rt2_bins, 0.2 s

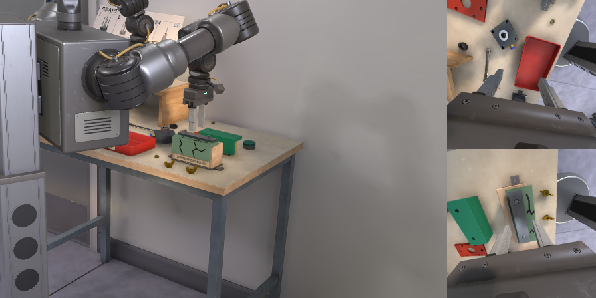R 474 22 126, -1 0 -100, -90 -44 1, 46. L 406 281 198, 0 0 -100, -92 -39 0, 75. Base. Camera -547 -1455 649, 58 75 -32, 80 -59 7

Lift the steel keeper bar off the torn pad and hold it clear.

0 130 129 128 127 127 120 149 128 128 128 128 128 128 81 128 128 128
